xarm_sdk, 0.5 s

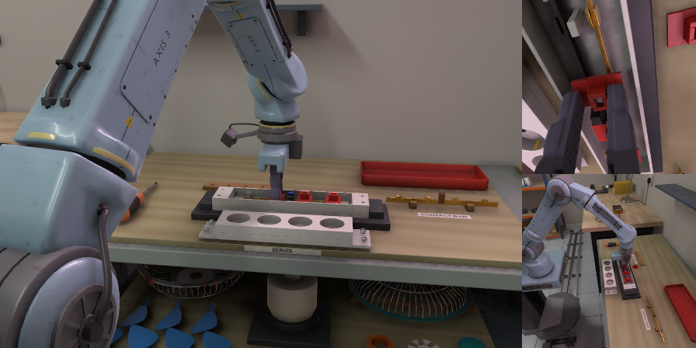R 587 -130 61, 0 0 -100, 100 -1 0, 20. Base. Camera -241 -236 367, 94 15 -32, 16 -99 -1
arm.set_servo_cartesian([587.2, -130.0, 60.5, -179.8, 0.1, 89.4])
arm.set_gripper_position(231)
base.move(0.0, 0.0, 0.0)

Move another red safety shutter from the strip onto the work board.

arm.set_servo_cartesian([586.7, -129.7, 60.2, -179.9, 0.1, 89.5])
arm.set_gripper_position(0)
